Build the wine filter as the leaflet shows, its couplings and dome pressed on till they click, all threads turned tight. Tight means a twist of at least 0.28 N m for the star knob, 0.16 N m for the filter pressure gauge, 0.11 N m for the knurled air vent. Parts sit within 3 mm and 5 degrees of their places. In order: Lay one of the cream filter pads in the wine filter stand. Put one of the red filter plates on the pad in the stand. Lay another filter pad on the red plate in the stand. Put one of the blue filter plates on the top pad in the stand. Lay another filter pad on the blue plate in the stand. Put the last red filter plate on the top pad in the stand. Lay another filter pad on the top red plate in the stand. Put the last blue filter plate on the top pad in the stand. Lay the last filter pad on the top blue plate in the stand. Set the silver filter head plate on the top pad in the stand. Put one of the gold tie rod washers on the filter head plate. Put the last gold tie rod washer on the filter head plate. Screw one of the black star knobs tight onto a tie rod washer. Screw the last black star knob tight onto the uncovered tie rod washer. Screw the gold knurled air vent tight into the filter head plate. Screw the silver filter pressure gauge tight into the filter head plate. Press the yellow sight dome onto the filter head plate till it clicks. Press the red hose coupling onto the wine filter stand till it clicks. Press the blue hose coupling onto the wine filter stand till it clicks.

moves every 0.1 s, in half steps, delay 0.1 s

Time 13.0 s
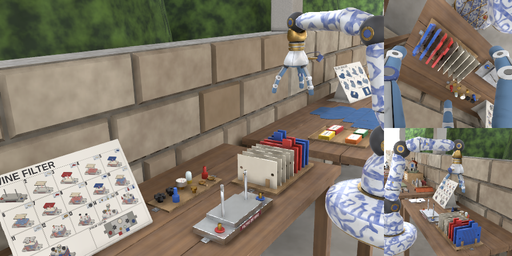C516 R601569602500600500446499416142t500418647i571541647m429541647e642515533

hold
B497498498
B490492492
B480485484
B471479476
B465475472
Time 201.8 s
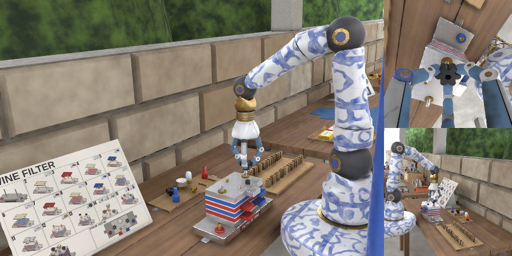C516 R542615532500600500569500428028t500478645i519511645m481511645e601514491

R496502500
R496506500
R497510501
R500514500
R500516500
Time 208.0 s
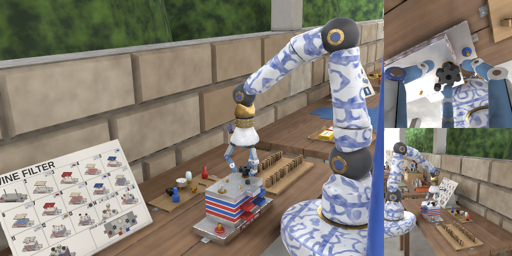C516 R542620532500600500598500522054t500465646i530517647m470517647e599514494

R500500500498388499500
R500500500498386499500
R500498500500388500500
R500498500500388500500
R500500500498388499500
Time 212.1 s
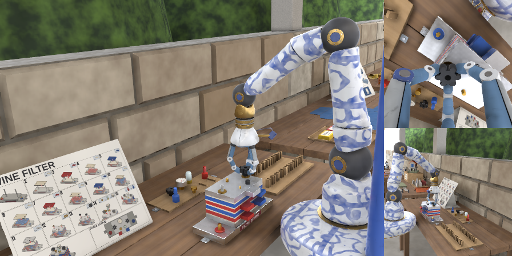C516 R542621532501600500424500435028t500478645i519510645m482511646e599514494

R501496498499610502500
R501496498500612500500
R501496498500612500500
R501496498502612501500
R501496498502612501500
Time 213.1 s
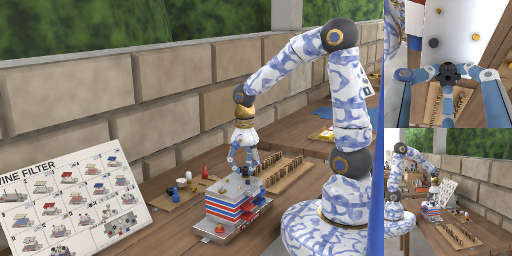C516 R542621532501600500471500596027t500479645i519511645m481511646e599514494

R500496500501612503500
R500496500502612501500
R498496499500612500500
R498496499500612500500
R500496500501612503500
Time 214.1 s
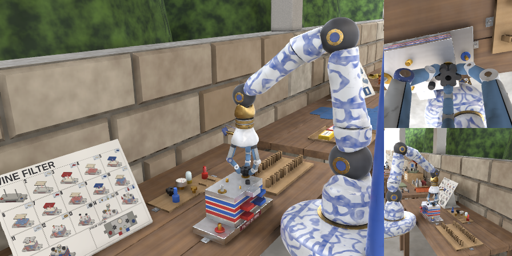C516 R542621532500600500600500496027t500479645i519511645m482511646e599514494

R500496500502546501500
Rt500524487i468483478m531481477
Rt500518491i474487484m525484483
Rt500519490i473486483m526484482
Rt500522488i470484480m529482479
Rt500525486i467482476m532480475
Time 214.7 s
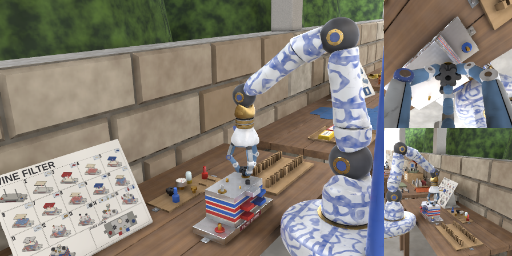C516 R542621532500600500594500467028t500478645i519511646m481511646e599514494

R498494499t500520490i472486483m527483482
Rt500518491i475487485m525485484
Rt500519490i473486483m526484482
Rt500522488i470484479m530482478
R500494500t500525486i467482476m532480475
Rt500520490i472485482m527483482
Rt500507497i490495495m510494495
Rt500499500i501500500m499500500
Rt500499500i501501500m499501500
Rt500498500i501501500m499501500
Rt500498500i501501500m499500500
Rt500494500i505502500m494503500
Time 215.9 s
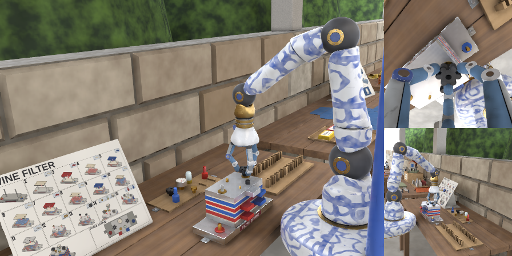C516 R542620532500600500594500467035t500475645i522513646m479513647e599514493

Rt500490501i509505500m490505500
Rt500492501i508504500m491504500
Ri505503500m495502500
R501500498500492500500i501501500
R500500500498456499500
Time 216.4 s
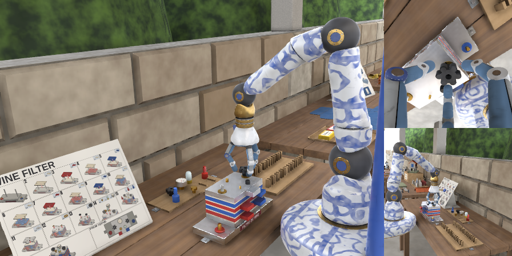C516 R542620532500600500595500469053t500466646i530517646m470517647e599514493

R500500500498414499500
R500500500500392500500
R500498500500388500500
R500498500501388498500
R500500500501388498500
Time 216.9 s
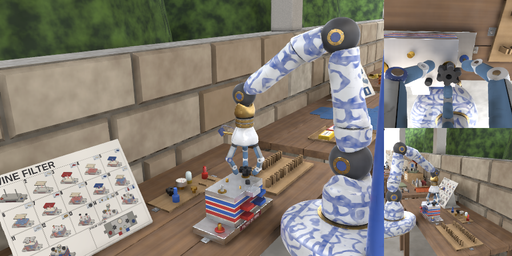C516 R541620532500600500584500554053t500466646i530518646m470517647e599514494

R500500500498388499500
R502500501498386499500
R502500501498386499500
R500500500500388500500
R500498500500388500500
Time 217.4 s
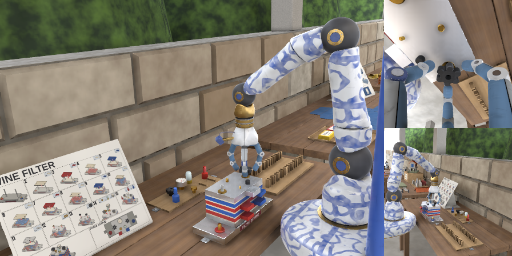C516 R542620532500600500490500599053t500466646i530518646m470517647e599514494

R500500500500388500500
R500500500498388499500
R500500500499388497500
R500498500501386498500
R500500500500388500500
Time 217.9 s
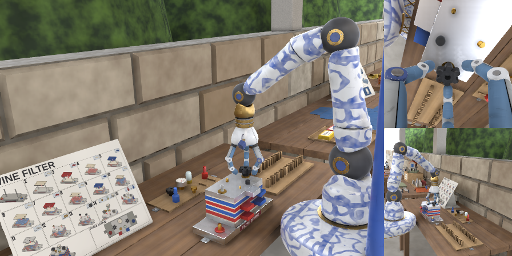C516 R542620532500600500410500544053t500466646i530518646m470517647e599514494

R500500500500388500500
R500500500498388499500
R500498500499386497500
R500500500501386498500
R500500500500388500500
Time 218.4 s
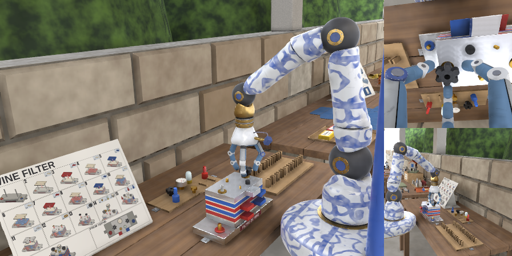C516 R542620532501600500410501456053t500466646i530518646m470517647e599514494

R500500500500388500500
R500498500500388500500
R500500500500388500500
R500500500498388499500
R500500500499394497500
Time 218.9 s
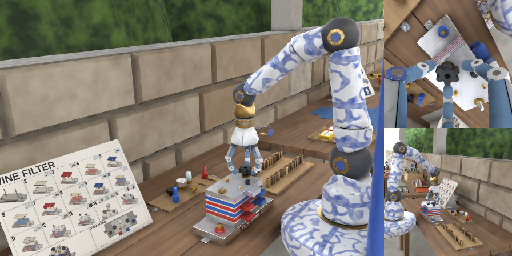C516 R542620532500600499498499400053t500466646i530518646m470517647e599514494

R500498500501432498500
R500500500500472500500
R500500500
hold
Rt500502500i498499500m503499500
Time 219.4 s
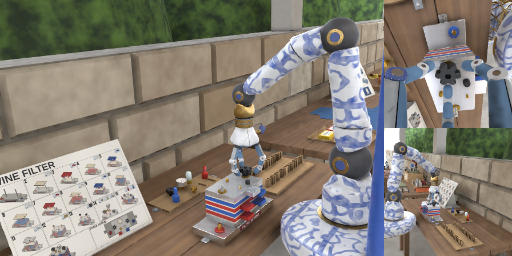C516 R542620532501600500519499402052t500466646i530517646m470517647e599514494

Rt500508500i493496500m507496500
Rt500512500i490494500m510494500
Rt500512500i490494500m510494500
Rt500510500i490494500m510494500
Rt500507497i491495496m509495496
Rt500518490i478487486m522487486
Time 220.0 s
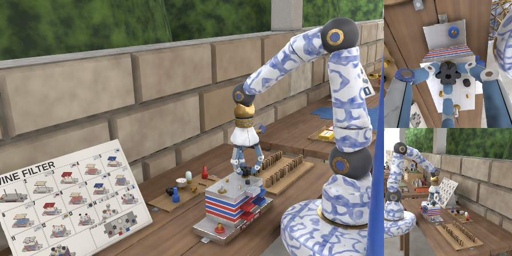C516 R542620532500600500519500402032t500477648i521512648m480512648e599514494

Rt500528482i466481473m533481473
R500498500500508500500t500524486i472484480m527484480
R500498500502544501500t500522488i473485482m526485482
R500496500502586501500t500521489i474486483m524485483
R501496498500608500500t500519491i476488486m522486486
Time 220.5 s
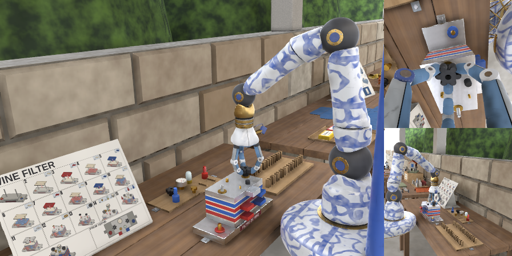C516 R542620532500600500498500400028t500478645i520511645m482511645e599514494

R500496500499612502500t500522488i473486482m525484482
R500496500502614501500t500525486i470484479m528482479
R501496498502614501500t500528483i467482475m531481475
R501496498500612500500
R501496498499612502500
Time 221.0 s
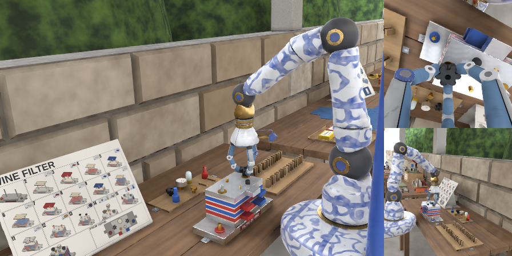C516 R542621532501600500415501448027t500478645i519511645m481511645e599514494

R498496499499612502500t500527484i468482476
R498496499502614501500
R499496497502614501500
R499496497500614500500
R498496499499614502500
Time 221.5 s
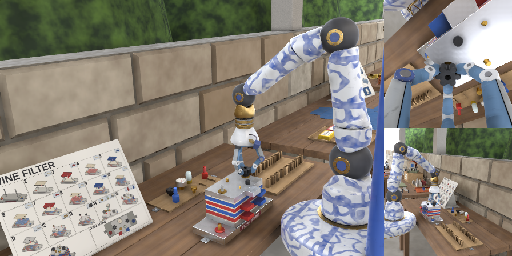C516 R542621532501600500415501553027t500479645i519511645m481511645e599514494

R498496499502614501500
R498496499502612501500
R498496499500612500500
R498496499499612502500
R498496499502612501500
